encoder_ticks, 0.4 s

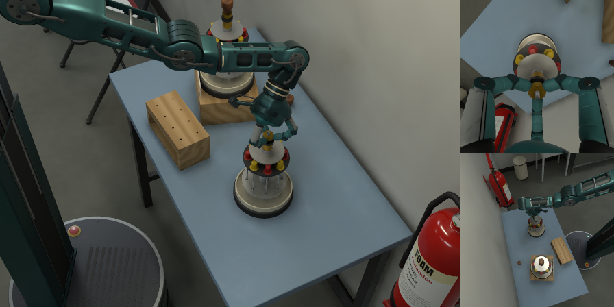R joints -11 53 30 -28 -112 -46, 578 44 245, 0 0 -100, 60 80 0, 22, tips 0 -20 135, 17 10 135, -17 10 135. Torso joints 836. Base. Camera 506 -996 1503, -1 62 -79, 100 4 1
1928,2650,2391,1731,769,1521,22,0,-20,135,17,10,135,-17,10,135,836,0,0,2048

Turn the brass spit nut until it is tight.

1930,2655,2382,1735,771,1527,28,0,-24,135,20,11,134,-19,12,135,836,0,0,2048
